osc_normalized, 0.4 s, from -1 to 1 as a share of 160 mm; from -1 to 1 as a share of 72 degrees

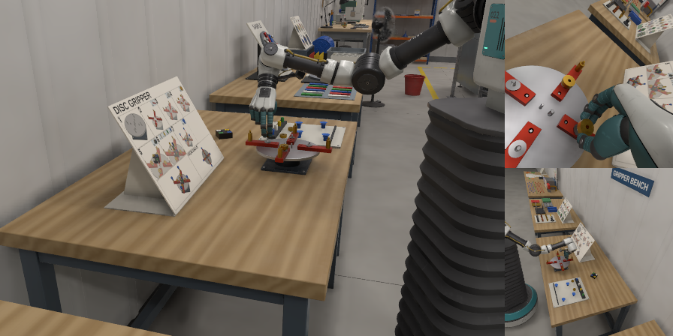R 508 -406 924, -1 1 -100, 29 96 1, 19, tips 15 30 124, 24 63 125, 7 64 126, -10 43 56, -22 42 51. Base. Camera 680 933 1327, -8 -93 -36, -100 9 1

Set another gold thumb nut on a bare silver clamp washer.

[0.001, 0.008, -0.051, -0.005, -0.002, 0.000, 0.92, 0.000, 0.000, 0.000, 0.000, 0.000, 0.000, 0.000, 0.000, 0.000, 0.000, 0.000, 0.000, 0.000, 0.000, 0.000, 0.000, 0.000, 0.000]
